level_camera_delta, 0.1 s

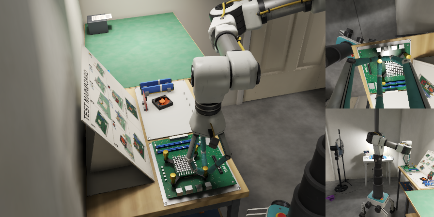R 80 625 557, 0 100 0, -89 0 45, 10, tips 0 -11 199, 10 6 199, -11 6 199. Camera 681, -3 60 80, 100 6 0

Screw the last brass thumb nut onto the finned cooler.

R500500500500572500490t500512496i484491494m516491494
